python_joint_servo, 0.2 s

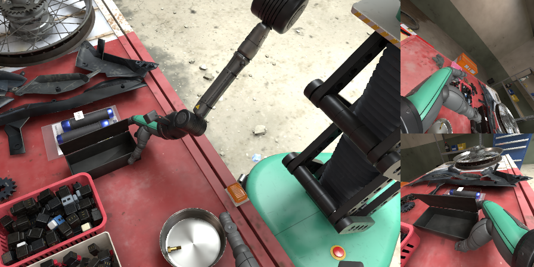R joints 27 6 -26 32 -58 -45 173, 553 -312 31, 71 0 -71, 0 -100 0, 82, tips 15 -2 124, 24 95 125, 7 95 125, -10 42 57, -22 41 52. L joints 14 22 -6 89 88 -40 24, 574 137 359, 18 -97 -14, -97 -20 13, 96, tips 15 12 123, 21 -106 124, 4 -106 125, -13 -107 122, -28 -104 102. Torso joints 277. Camera 652 301 841, -29 -54 -79, -88 47 0
right.servo_j([0.475, 0.107, -0.454, 0.553, -1.017, -0.793, 3.012])
right.gripper.move(0.082)
right.move_thumb(0.015, -0.002, 0.124)
right.move_index(0.024, 0.095, 0.125)
right.move_middle(0.007, 0.095, 0.125)
right.move_ring(-0.010, 0.042, 0.057)
right.move_little(-0.022, 0.041, 0.052)
left.servo_j([0.238, 0.379, -0.105, 1.558, 1.532, -0.697, 0.418])
left.gripper.move(0.096)
left.move_thumb(0.015, 0.012, 0.123)
left.move_index(0.021, -0.106, 0.124)
left.move_middle(0.004, -0.106, 0.125)
left.move_ring(-0.013, -0.107, 0.122)
left.move_little(-0.028, -0.104, 0.102)
torso.move(0.277)

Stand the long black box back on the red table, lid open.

right.gripper.move(0.083)
right.move_index(0.024, 0.096, 0.125)
right.move_middle(0.006, 0.096, 0.125)
right.move_ring(-0.010, 0.041, 0.063)
right.move_little(-0.022, 0.040, 0.056)
